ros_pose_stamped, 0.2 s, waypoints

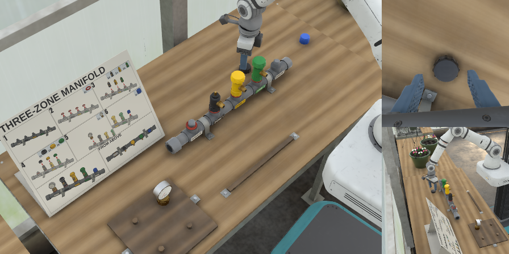R 620 -77 52, -1 0 -100, 39 -92 -1, 60. Base. Camera -47 947 1228, 41 -46 -79, -75 -67 0
pose: {position: {x: 0.6202, y: -0.0774, z: 0.0517}, orientation: {x: -0.980, y: -0.200, z: 0.006, w: 0.001}}
gripper: {position: 0.0599}
base: {forward: 0.0000, left: 0.0000, turn_left: 0.000}

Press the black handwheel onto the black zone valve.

pose: {position: {x: 0.6199, y: -0.0770, z: 0.0521}, orientation: {x: -0.980, y: -0.199, z: 0.006, w: 0.001}}
base: {forward: -0.0002, left: 0.0000, turn_left: 0.000}
